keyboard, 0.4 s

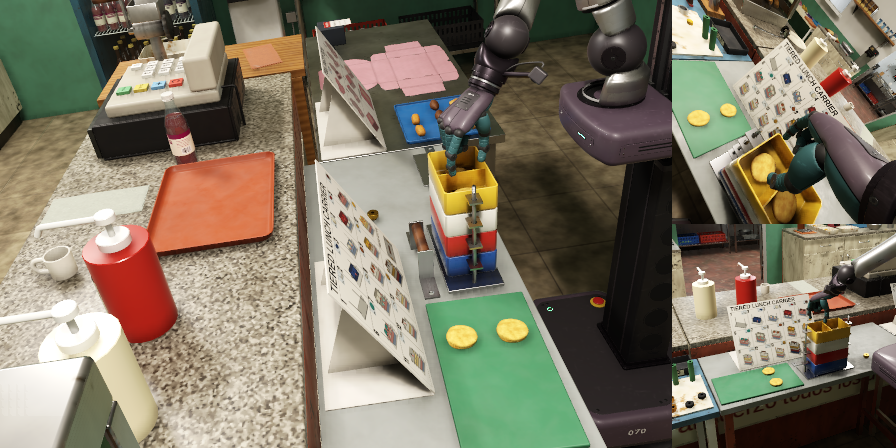R 172 607 1042, 0 100 -1, -84 -1 -55, 38, tips 15 10 125, 15 83 126, 6 43 72, -10 40 63, -21 39 57. Base. Camera 872, -7 56 82, 99 13 0

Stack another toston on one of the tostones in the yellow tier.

> d17 f8 s78 e11 z8 thumb 0 -5 0 index 0 4 0 ring 0 0 1 little 0 0 1
